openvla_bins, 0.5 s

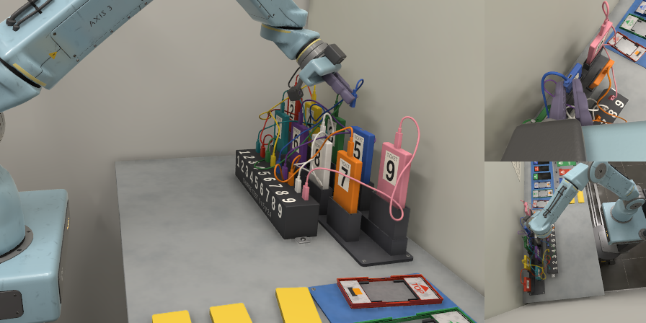R 205 -126 938, 64 75 -15, -50 26 -83, 10. Base. Camera 1212, 3 -95 -31

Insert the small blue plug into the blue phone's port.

141 145 125 121 129 120 0 128 128 128
